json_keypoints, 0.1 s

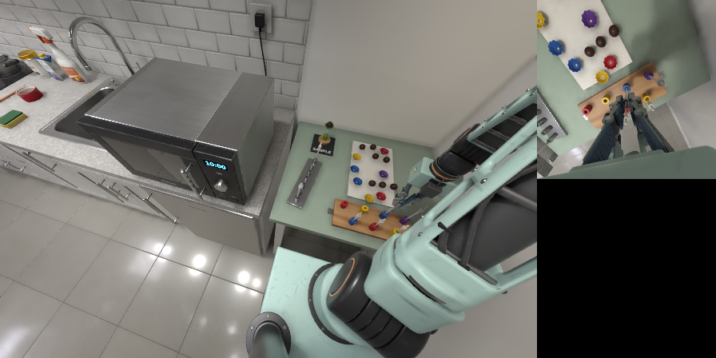R 376 -191 144, 0 -1 -100, -26 -97 1, 11. Camera -14 155 722, 51 15 -85, 29 -96 0
{"arm": {"points": [375.5, -190.2, 263.8, 379.7, -175.9, 143.7, 371.6, -206.3, 143.9]}}

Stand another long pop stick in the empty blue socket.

{"arm": {"points": [375.3, -190.1, 259.9, 379.2, -177.6, 139.9, 372.0, -204.5, 140.0]}}
